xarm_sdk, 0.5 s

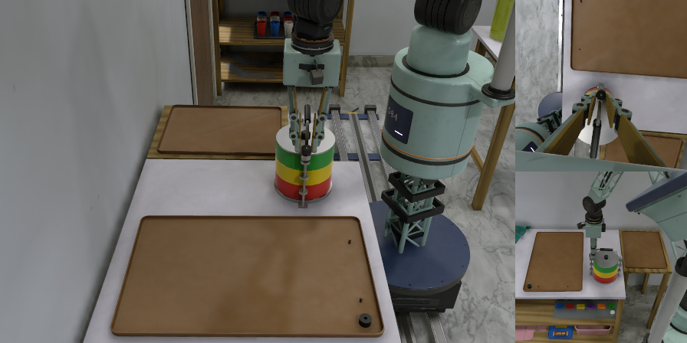R 579 223 191, 0 0 -100, 89 -45 0, 26. Base. Camera 1088 1148 867, -31 -75 -59, -92 38 0
arm.set_servo_cartesian([578.7, 223.4, 191.4, -179.9, -0.1, 63.4])
arm.set_gripper_position(127)
base.move(0.0, 0.0, 0.0)

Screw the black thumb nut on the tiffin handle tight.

arm.set_servo_cartesian([582.0, 238.4, 191.8, -180.0, 0.1, 63.4])
